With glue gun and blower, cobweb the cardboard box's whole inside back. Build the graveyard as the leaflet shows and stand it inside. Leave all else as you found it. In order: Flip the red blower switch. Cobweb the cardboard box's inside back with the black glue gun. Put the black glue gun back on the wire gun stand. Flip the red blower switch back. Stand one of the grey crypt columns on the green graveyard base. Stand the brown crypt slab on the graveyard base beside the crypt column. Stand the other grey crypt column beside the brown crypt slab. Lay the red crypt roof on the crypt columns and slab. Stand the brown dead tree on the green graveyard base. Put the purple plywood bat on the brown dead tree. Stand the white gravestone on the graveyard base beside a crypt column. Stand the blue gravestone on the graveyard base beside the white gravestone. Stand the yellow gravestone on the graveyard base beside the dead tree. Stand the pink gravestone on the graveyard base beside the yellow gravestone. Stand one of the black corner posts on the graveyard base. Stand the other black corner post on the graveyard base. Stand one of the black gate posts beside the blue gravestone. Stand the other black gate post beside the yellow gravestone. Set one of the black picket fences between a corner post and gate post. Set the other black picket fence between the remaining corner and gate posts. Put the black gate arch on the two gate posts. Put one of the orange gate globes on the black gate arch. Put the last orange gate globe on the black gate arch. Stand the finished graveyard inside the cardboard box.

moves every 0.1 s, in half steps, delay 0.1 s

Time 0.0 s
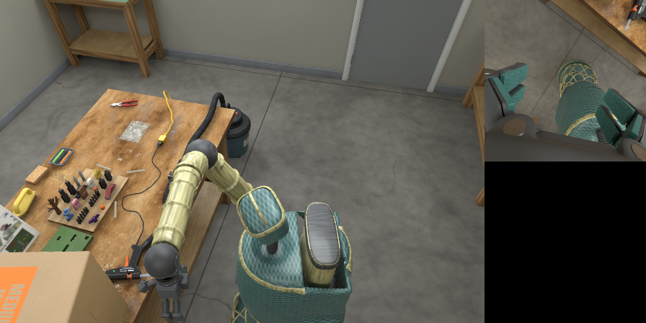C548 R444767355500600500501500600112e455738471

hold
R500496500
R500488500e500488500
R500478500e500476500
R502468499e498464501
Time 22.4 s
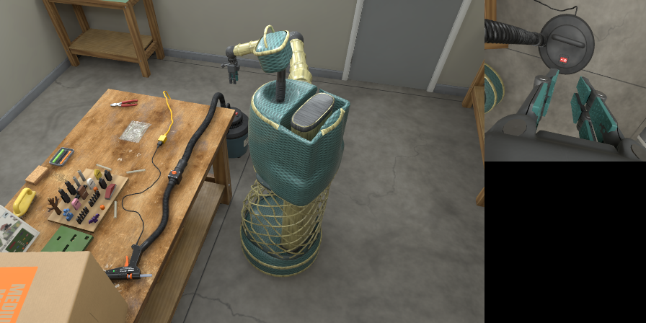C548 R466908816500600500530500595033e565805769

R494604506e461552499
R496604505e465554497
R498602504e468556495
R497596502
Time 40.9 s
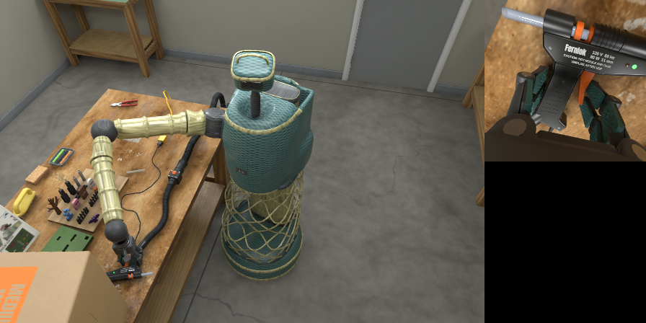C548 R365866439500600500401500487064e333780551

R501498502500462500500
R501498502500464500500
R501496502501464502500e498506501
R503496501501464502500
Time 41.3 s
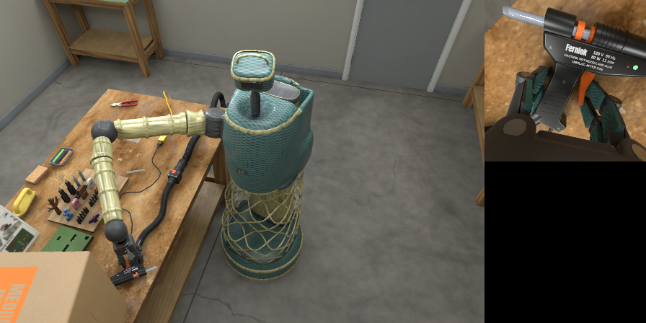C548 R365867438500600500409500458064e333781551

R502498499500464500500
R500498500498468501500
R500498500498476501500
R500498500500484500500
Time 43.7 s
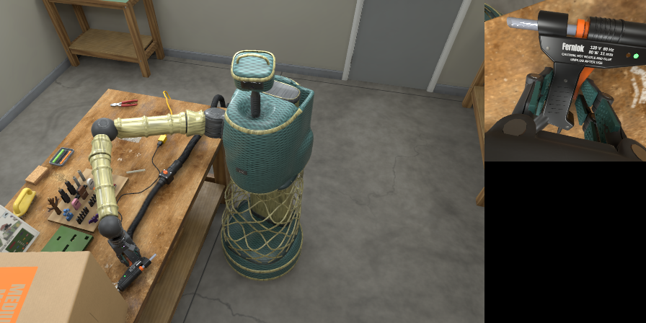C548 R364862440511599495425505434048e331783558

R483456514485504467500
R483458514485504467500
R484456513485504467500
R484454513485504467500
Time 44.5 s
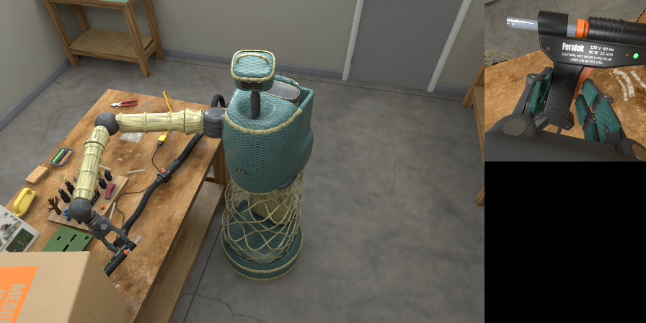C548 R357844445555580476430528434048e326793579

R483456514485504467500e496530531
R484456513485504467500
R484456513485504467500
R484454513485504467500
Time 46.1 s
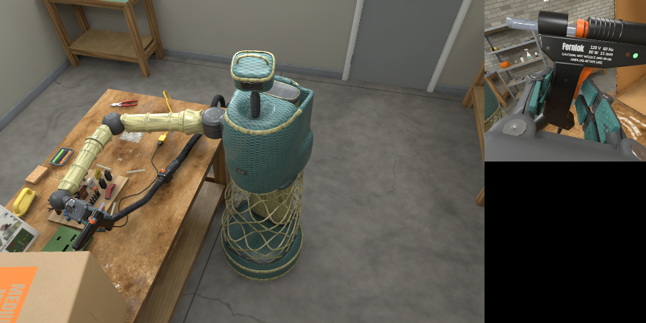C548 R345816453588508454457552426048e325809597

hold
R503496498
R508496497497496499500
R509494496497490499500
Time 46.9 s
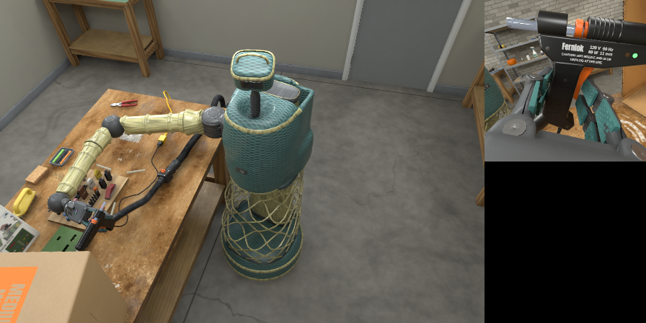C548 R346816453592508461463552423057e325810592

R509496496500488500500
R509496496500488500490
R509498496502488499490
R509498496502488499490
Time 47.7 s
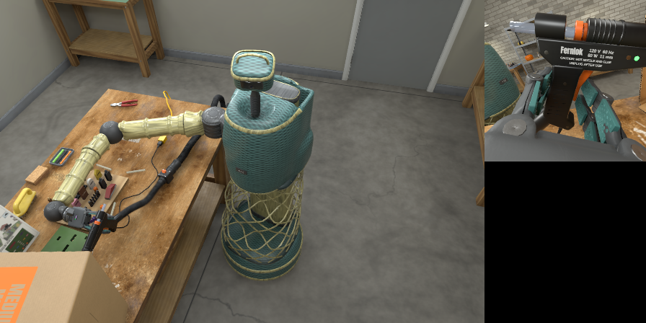C548 R349816451597508478478554419048e325810580

R508498497500488500500
R511498498500488500490
R511498498500486500490
R511496498500486500490
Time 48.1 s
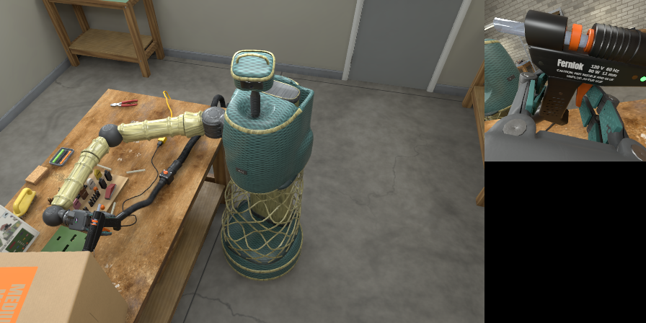C548 R351816451599508486484554418059e325810576

R511496498500488500490
R512498500500488500500
R512498500500486500500
R511498498500486500500
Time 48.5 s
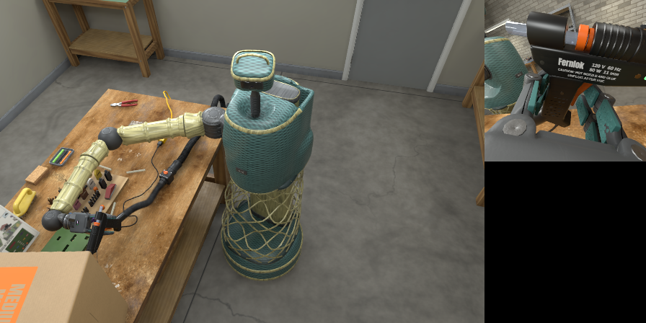C548 R353816451600508495492555417051e326810570

R511498498500486500500
R510496501499488498490
R510496501499488498500
R508496502497490499500
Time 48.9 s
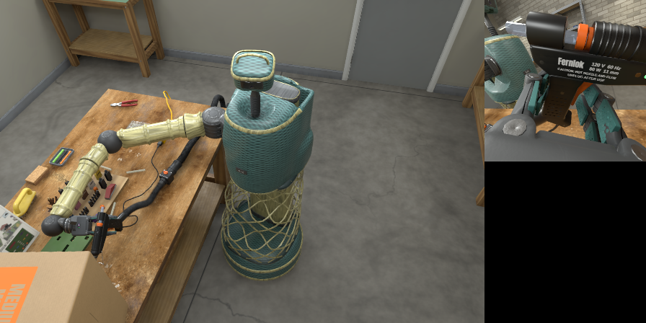C548 R354816450600507505500555417049e327810564

R507494503494492502500
R503492505491496501500
R503490508487500499509
R503490508487500499510
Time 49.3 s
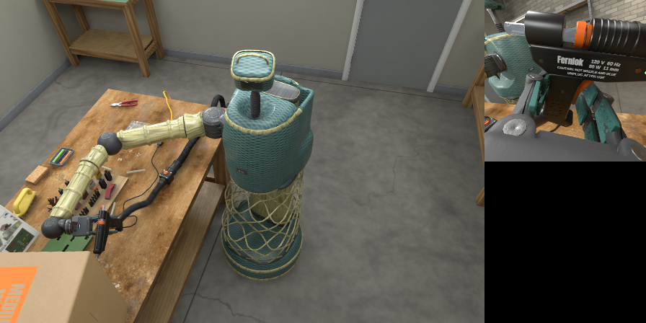C548 R355816451599508510505552415048e328809562

R502490506487500499495
R502490506488500500490
R499492506493504500490
R495494503496510500490
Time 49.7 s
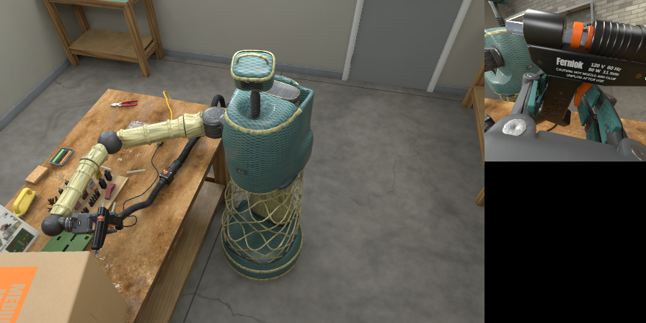C548 R355814452599508509505544410053e327810564

R493498500498514501500
R493496500500514500497
R493496500500514500500e497510528
R493496500499514498500
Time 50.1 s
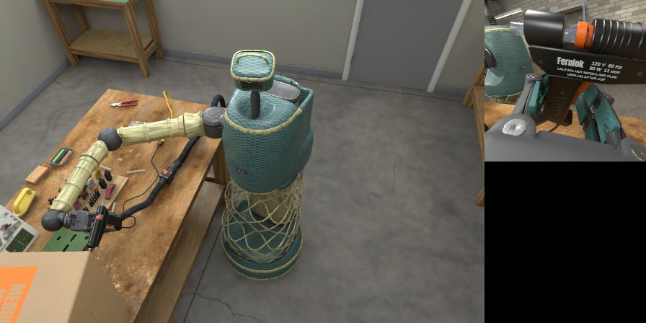C548 R354814453600508500497543410050e326809570

R494498502499516498500
R494498502498516501490
R492496503498514501500
R494496502497514499500
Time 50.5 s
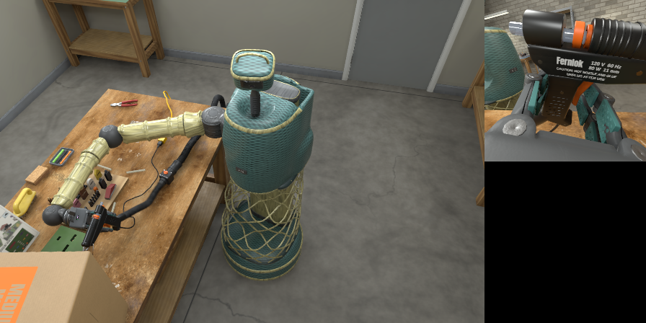C548 R352814453599508489486543411050e325811576

R494498502497514499500
R494498502500514500500
R495498503500514500500
R495496503498514501509
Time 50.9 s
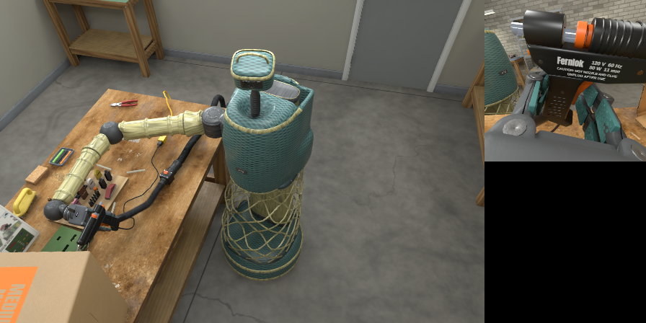C548 R350814453597508479477542412048e325810582

R494496502497514499500
R494496502497514499490
R495496503498514501500
R497496502498512501500
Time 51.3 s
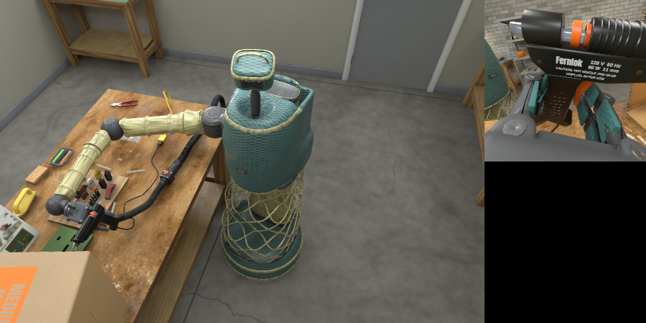C548 R348814454594508467467542415048e325810590

R495496503497512499500
R497496502496514500500
R498496504497512502500
R498496504498510501510
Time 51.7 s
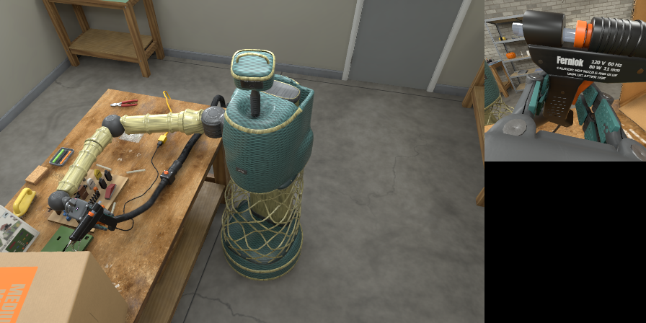C548 R347814454591508460460541418048e325810595

R499496503496508500500
R500494504492506503490
R502492506490502507500
R506490506490502507500
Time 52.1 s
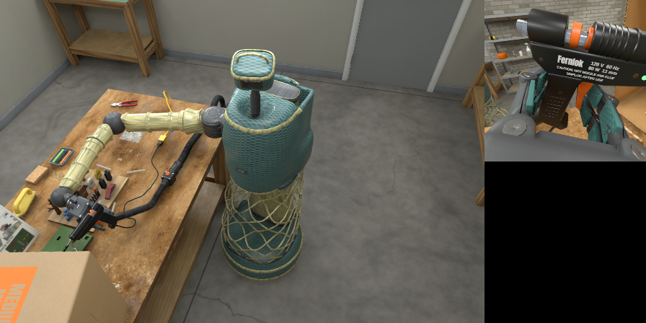C548 R347813456588508454455537419054e325809599

R508490505489500505500
R506492506489500505497
R505494504492498505500
R506496501495494503500
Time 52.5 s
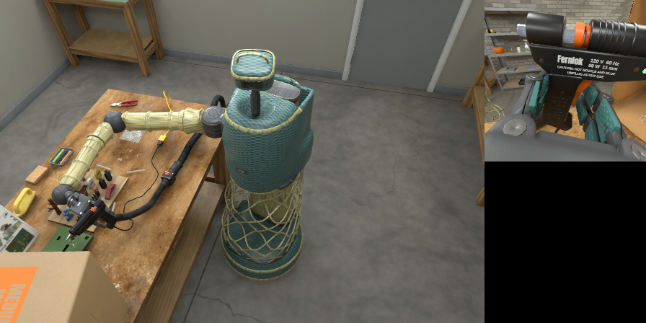C548 R347812457588508453453530417050e325809601

R506494498498490501500
R507496496498488501490
R508496497497488499490
R508498497499488498490
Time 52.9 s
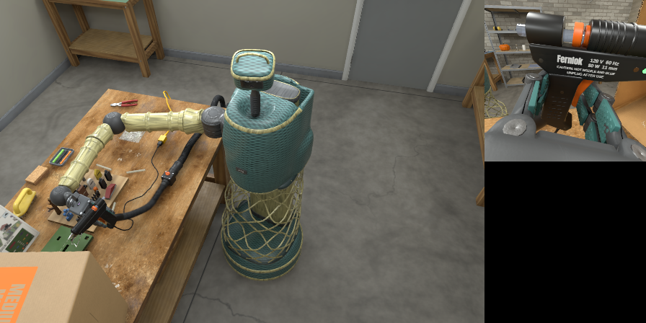C548 R348811457591509459458529414049e325809598

R508496497500488500490
R509498496500486500500
R508498497498486501500
R508498497498486501500
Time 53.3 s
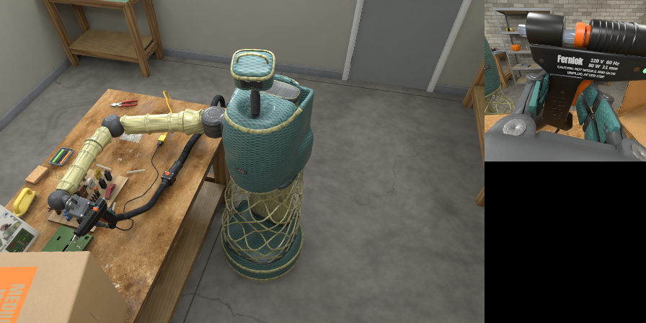C548 R349811456594508467466529410048e325809592

R508498497500486500509
R509498496500486500490
R511498498500486500490
R509498499498486501500e501508473
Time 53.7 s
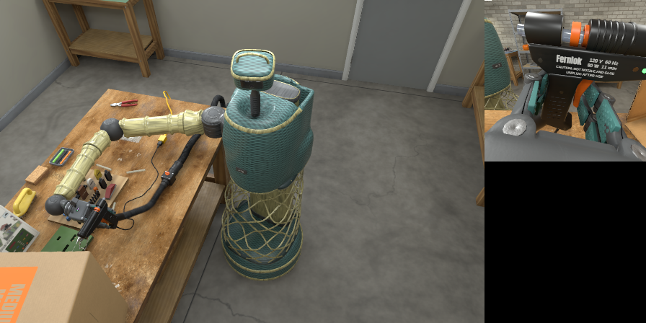C548 R351812456597508479477529407049e325810584

R509498499498486501500
R509498496500486500500
R508494497500484500500
R510496501498484501509
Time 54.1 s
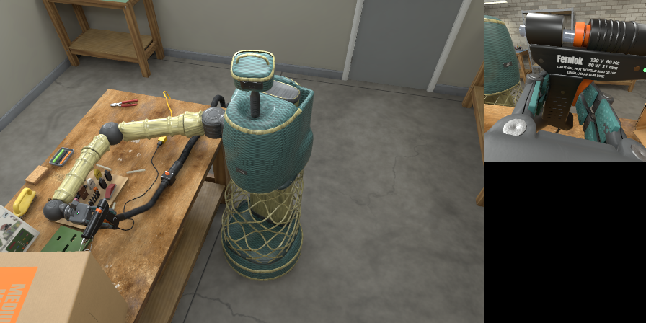C548 R352812455599508487485530406048e325811580

R512498500498484501500
R509498499500486500505
R506498498
hold
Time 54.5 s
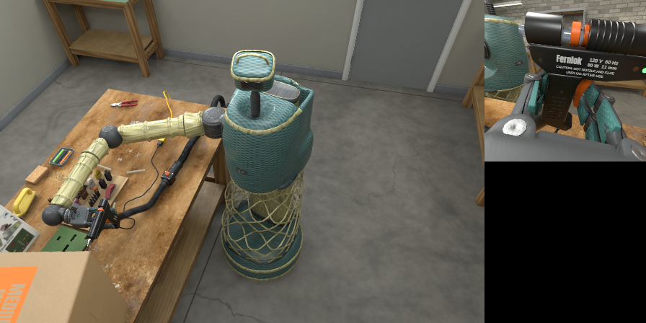C548 R354812455600508498496529405050e326810573

hold
hold
R502498499498498501500
R503498501
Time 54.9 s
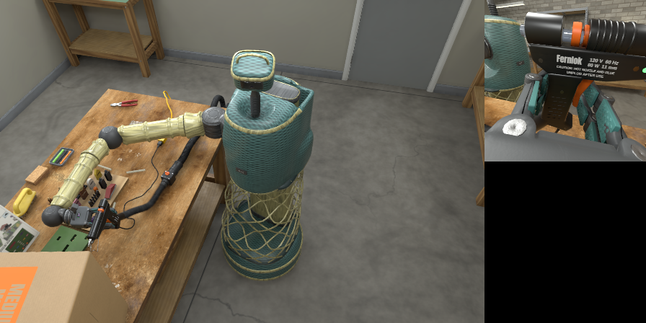C548 R354812455600508499497530405050e326810573

hold
hold
hold
hold
R503496498498494504490
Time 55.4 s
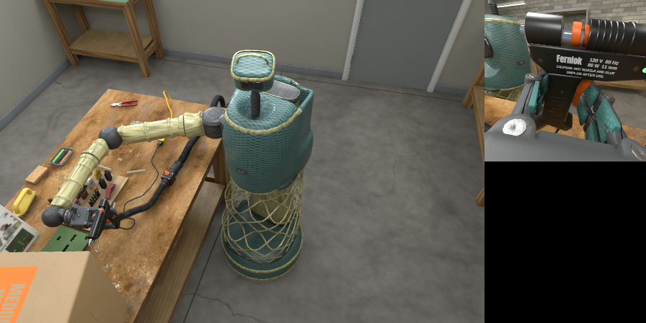C548 R354812455600508500497529404050e326810573

R507494496495490508500
R509494496495488508500
R509494499496486505497
R507494503496486500500
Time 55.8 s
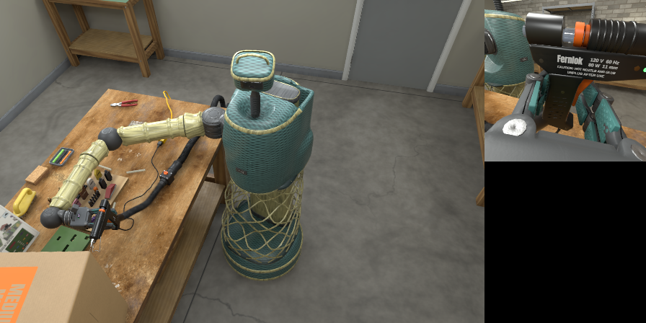C548 R355811455599512505501527404048e326809569

R507496503496490500500
R505494504493494500500
R504490507490496499490
R503492508488498500500
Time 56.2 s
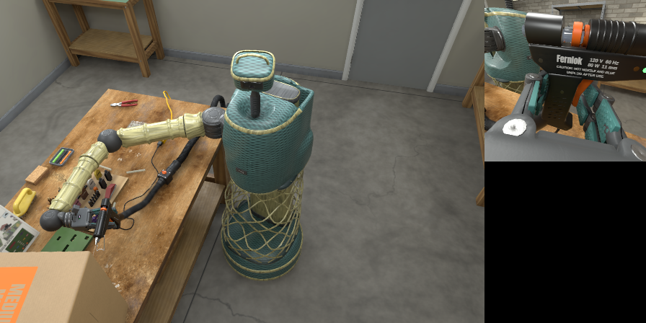C548 R356811456598513512508525403050e327809566

R500492507488500500500
R500492507488502500500
R500492507490502499497
R498494504493506500500
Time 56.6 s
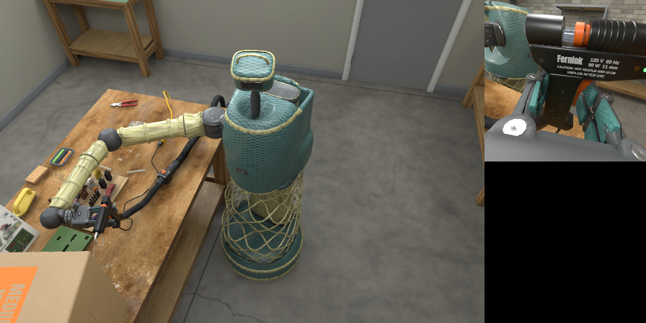C548 R356810457599513510508516402048e326809569

R497496499496510500500
R496498500497512499500
R496498500498512501490
R496498500498512501500
